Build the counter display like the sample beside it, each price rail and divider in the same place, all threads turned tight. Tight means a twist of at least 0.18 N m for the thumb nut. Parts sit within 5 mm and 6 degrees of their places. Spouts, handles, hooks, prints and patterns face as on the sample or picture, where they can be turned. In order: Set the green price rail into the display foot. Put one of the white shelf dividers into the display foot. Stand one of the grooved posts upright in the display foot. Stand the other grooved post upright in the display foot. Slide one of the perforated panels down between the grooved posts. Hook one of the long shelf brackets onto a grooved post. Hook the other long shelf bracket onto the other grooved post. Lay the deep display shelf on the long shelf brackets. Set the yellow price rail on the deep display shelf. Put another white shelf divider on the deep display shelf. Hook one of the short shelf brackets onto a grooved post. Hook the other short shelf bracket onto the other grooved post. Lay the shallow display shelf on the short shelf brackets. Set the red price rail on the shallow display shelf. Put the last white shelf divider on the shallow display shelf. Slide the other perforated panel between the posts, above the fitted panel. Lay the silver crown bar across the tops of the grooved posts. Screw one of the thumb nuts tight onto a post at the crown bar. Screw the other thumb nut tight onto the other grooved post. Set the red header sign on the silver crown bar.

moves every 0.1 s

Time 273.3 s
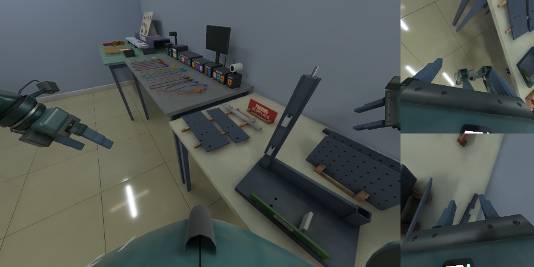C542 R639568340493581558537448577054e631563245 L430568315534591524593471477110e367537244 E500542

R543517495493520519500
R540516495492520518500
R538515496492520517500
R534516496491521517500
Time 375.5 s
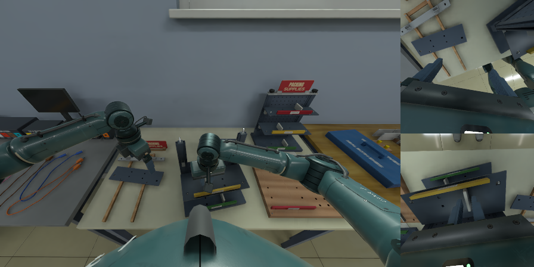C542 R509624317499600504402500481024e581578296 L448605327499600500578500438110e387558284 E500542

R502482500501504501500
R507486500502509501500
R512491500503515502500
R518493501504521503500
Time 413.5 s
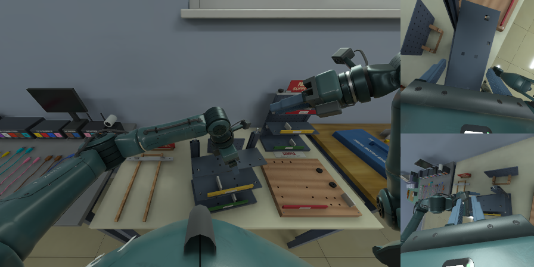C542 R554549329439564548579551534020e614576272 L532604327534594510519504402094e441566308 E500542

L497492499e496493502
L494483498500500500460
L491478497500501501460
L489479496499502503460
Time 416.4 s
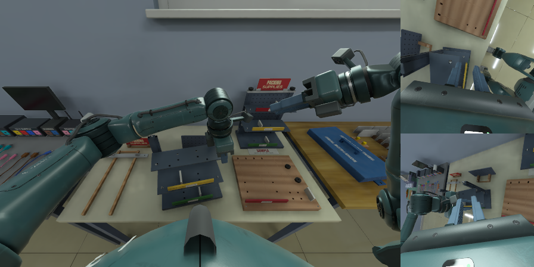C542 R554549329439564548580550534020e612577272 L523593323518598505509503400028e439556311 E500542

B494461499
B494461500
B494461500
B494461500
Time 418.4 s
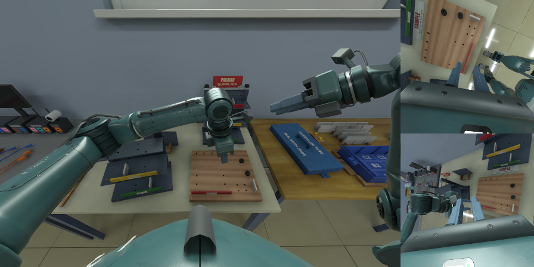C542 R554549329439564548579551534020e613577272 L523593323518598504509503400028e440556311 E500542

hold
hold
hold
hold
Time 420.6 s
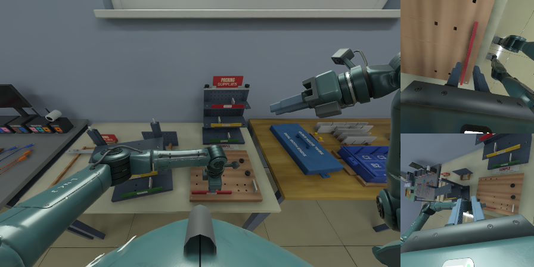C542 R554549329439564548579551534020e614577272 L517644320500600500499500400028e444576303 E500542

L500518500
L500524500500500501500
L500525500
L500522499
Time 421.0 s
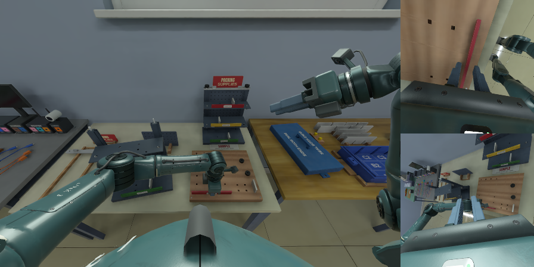C542 R554549329439564548579551534020e614577272 L517653320499600499499499400028e447579301 E500542

L499515500
L500507500
hold
hold
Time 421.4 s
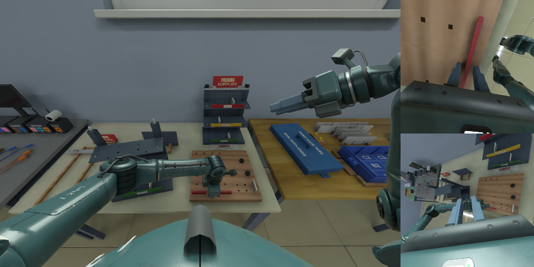C542 R554549329439564548579551534020e614577272 L516657320499600500499500400028e448581300 E500542

L500500500500499500472
hold
hold
hold
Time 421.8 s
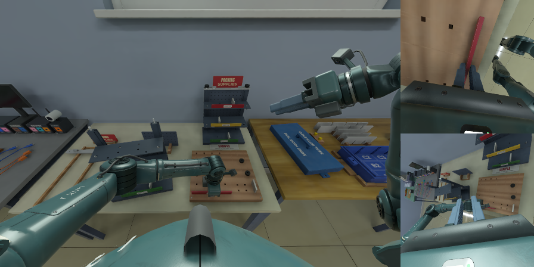C542 R554549329439564548579551534020e614577272 L516657320499600500500500400007e448581300 E500542

hold
hold
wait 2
L500490500
L499480501
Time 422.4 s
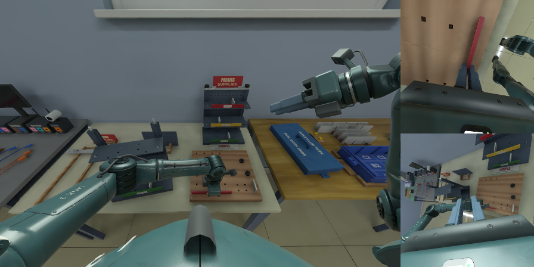C542 R554549329439564548579551534020e614577272 L516656320499600500500500400006e447581300 E500542

L494469501
L487463500500498500500e480482510
L476460502500497500500
L467461502500497500500
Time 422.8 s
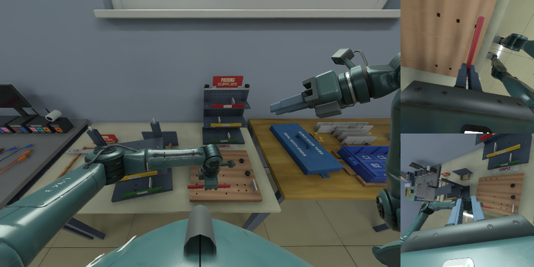C542 R554549329439564548579551534020e614577272 L511640321499600500502500400006e438574304 E500542

L461464502500497500500
L459467502500497501500
L458468503500497501500
L458468503500497501500
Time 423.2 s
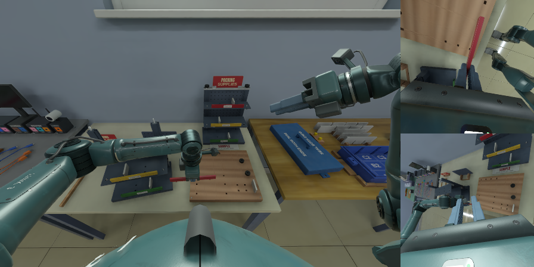C542 R554549329439564548579551534020e614577272 L493625322499600501507501400006e421566304 E500542

L458468502500497500500
L458468502501497500500
L457468502500497501500
L458468503500498501500e466476485
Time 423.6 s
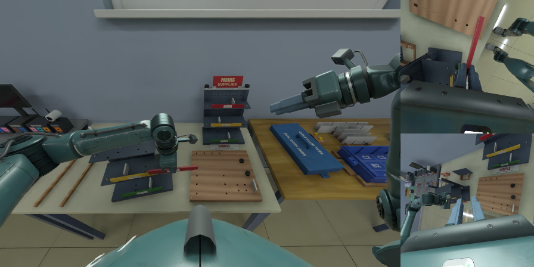C542 R554549329439564548579551534020e614577272 L475611324499600502511502401006e404559298 E500542

L458468503500498500500e467477482
L458468503500497500500
L457469503501496501500
L456473504501496501500
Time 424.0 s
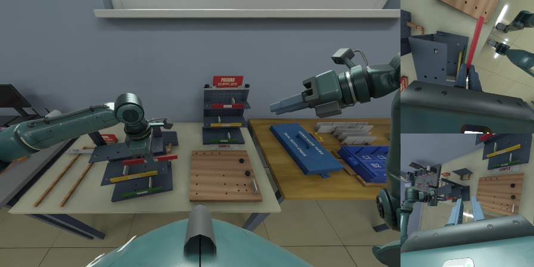C542 R554549329439564548579551534020e614577272 L456597325499600503515503401006e390550290 E500542

L458484507500497500500
L463495510500497500500
L473503510
L484507507
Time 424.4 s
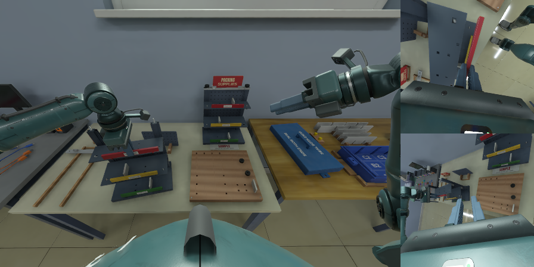C542 R554549329439564548579551534020e614577272 L441593329499600503519504402006e382547281 E500542

L493505504
L498502501
hold
hold
hold
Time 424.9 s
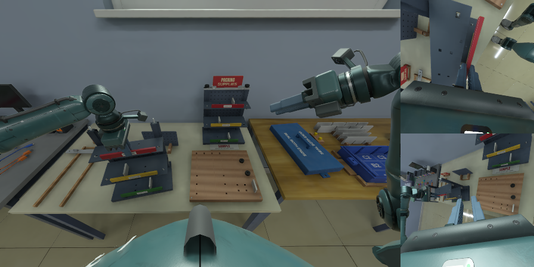C542 R554549329439564548579551534020e614577272 L438595330498600504519504402006e382547280 E500542

L494501504
L488503509
L485504511
L485505511501500500500
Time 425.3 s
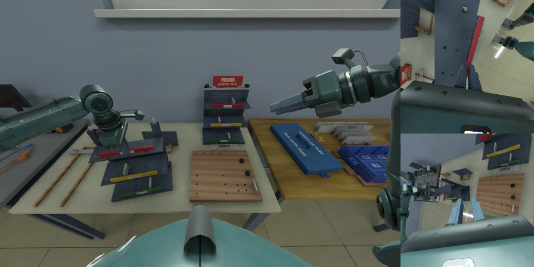C542 R554549329439564548579551534020e614577272 L435596333499600503519504402006e381548280 E500542

L489507508
L494509504
L498510501
L500510501
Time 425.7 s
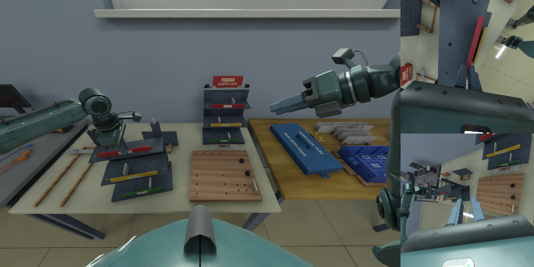C542 R554549329439564548579551534020e614577272 L431599336499600504519504402006e381549279 E500542

L500511501501500501500
L500514501502500501500
L500515501503500500500
L499518501503500501500
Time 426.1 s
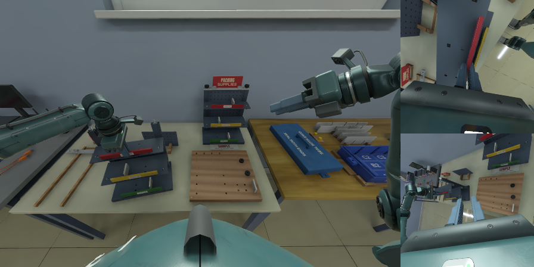C542 R554549330439563548579551534020e613577273 L431602336498600507519508402006e380550279 E500542

L498518502
L498517502499500500500
L498512502
L498507502498500500500
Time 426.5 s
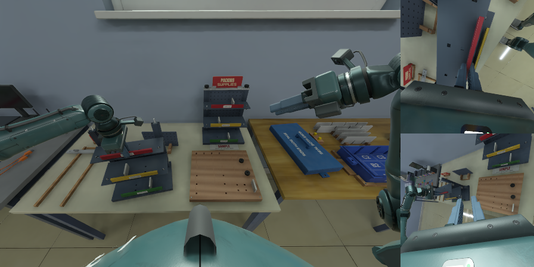C542 R554549330439563548579551534020e613577273 L432602336497600509519510402006e380550278 E500542

L498502501497500499500
L498499501496500499500
L499498501
L500499501
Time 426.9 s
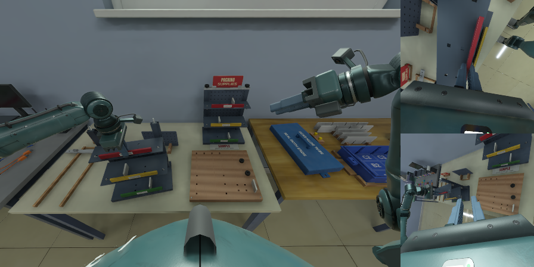C542 R554549329439564548579551534020e614577272 L431601336498600505519505402006e381550278 E500542

L501500501500500500500
hold
L500500500
hold
L500500500500500500515
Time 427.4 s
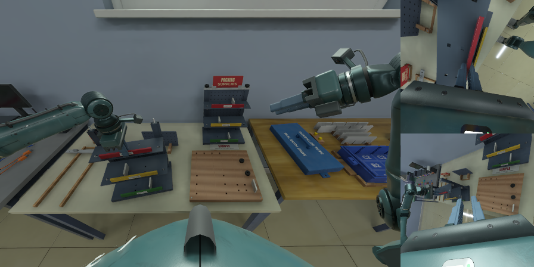C542 R554549329439564548579551534020e614577272 L431601336498600505519505402006e381550279 E500542

hold
hold
hold
hold
hold
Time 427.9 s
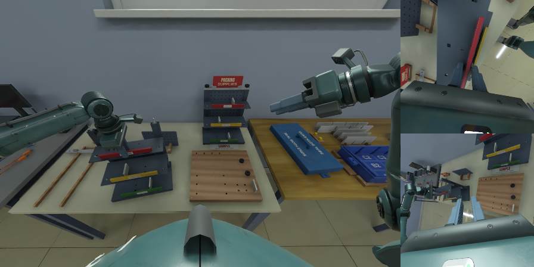C542 R554549329439564548579551534020e614577272 L432601336498600504519505402021e381550279 E500542

L500491500e499494500
L500481499500500500507e499489501
L503475497500502500500e500490502
L509476494499504500500
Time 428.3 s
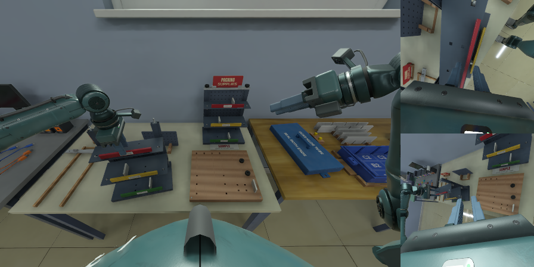C542 R554549329439564548579551534020e614577272 L432594335498600505518505402028e380546279 E500542

L523483488499508500500
L536493483500512500500
L545504481500516501500
L549513482499518501500
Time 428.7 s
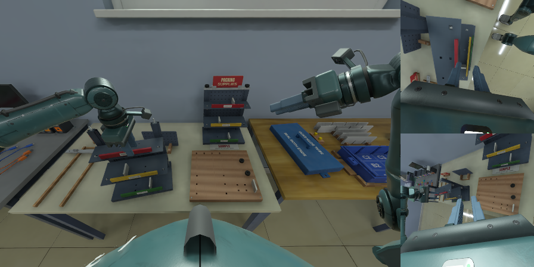C542 R554549329439564548580551534020e614577272 L446590328498600505501505400028e385546285 E500542

L549521487499520500500
L548526492499522500500
L546531497499523500500e531512525
L544534503499523500500e533514523
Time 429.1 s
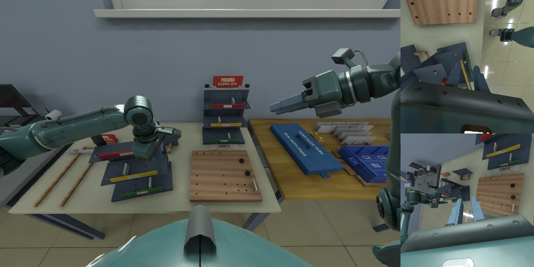C542 R554549329439564548580550534020e614577272 L467601324499600503469503405028e397552296 E500542

L541537507499523500500
L540539507499523500500
L539538508499522500500
L540538507499521500500
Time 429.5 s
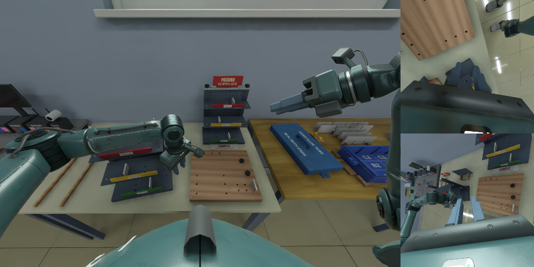C542 R554549329439564548580550534020e614576272 L485618327499600501439500421028e414560303 E500542

L540539506500520500500
L539539505500519500500
L536536504499517499500
L532531503500514499500
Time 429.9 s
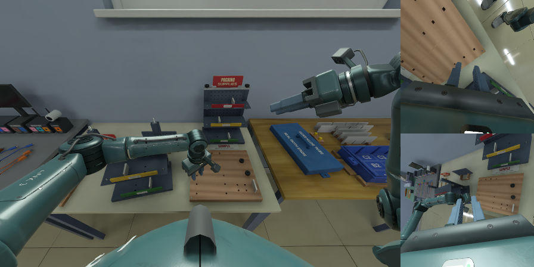C542 R554549329439564548580550534020e614576272 L502634328499600500419499442028e431568306 E500542

L524523503500510499500
L516515502500506500500
L508507501500503500500
L502502500
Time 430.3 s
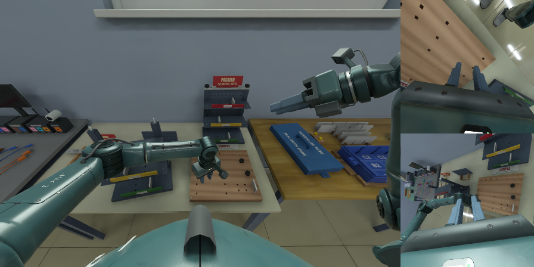C542 R554549329439564548580550534020e614576272 L510641329499600499413499451028e440571305 E500542

hold
hold
B500500499
B502500492
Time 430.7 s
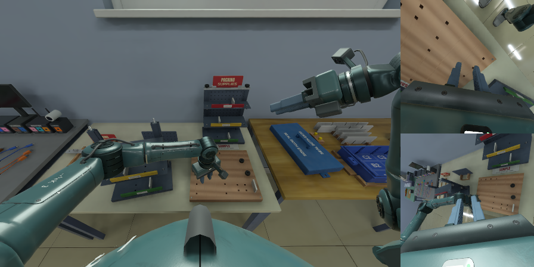C542 R554549329439564548579551534020e614576272 L509641329500600499413499451028e440571305 E500542

B505499480
B508499465
B511498452
B514497441
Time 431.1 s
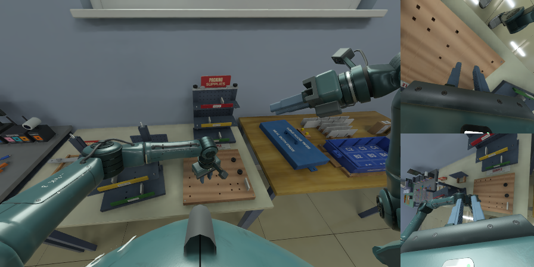C542 R554549329439564548580550534020e614576272 L510641329500600499413499451028e440571305 E500542

B516497433
B517497428
B517496427
B517496430
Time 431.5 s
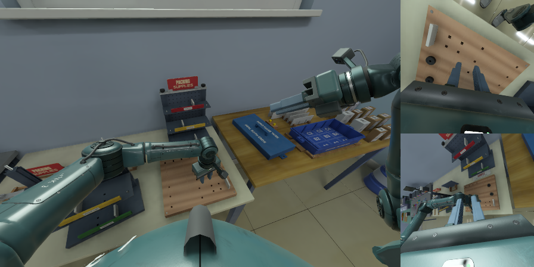C542 R554549329439564548579551534020e614576272 L510641329500600499413499451028e440571305 E500542

B515497435
B513498442
B511498453
B508498466
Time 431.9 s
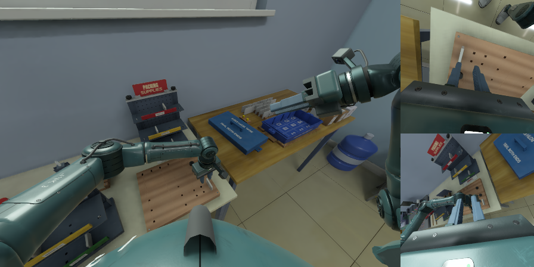C542 R554549329439564548579551534020e614577272 L509641329499600499413499451028e440571305 E500542

B505499480
hold
hold
hold
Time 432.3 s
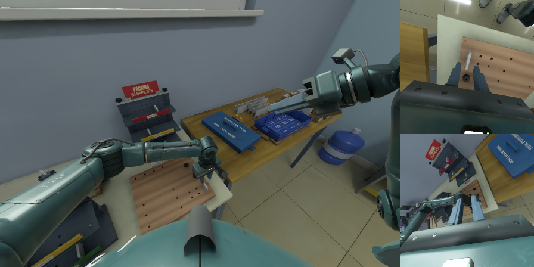C542 R554549329439564548579551534020e614577272 L509641329500600499413499451028e440571305 E500542

hold
hold
L498496500501501500500
L497493501
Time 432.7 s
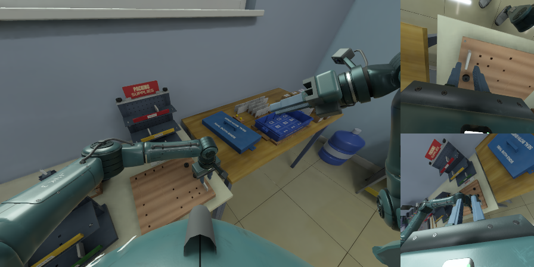C542 R554549329439564548579551534020e614576272 L509641329500600500413500452028e439571306 E500542

L498498501
L500505499499499500500
L500505499
L500502500
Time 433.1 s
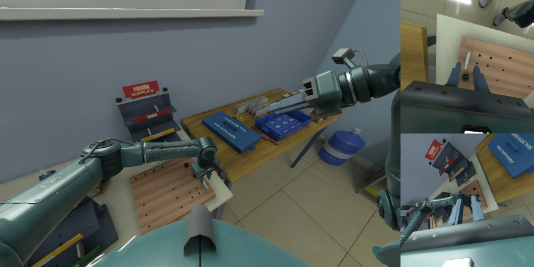C542 R554549329439564548579551534020e614576272 L509641329500600500413499451028e439571305 E500542

hold
hold
hold
L500509500
L500519500
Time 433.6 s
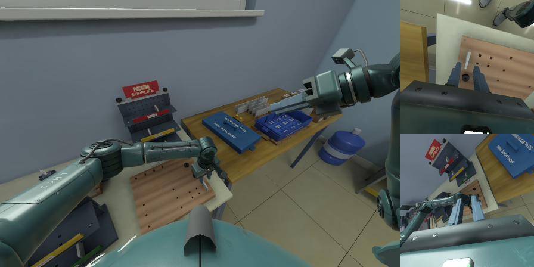C542 R554549329439564548579551534020e614576272 L509643329500600500413500451028e439572305 E500542

L500526500
L500526500
L500521500
L500514500
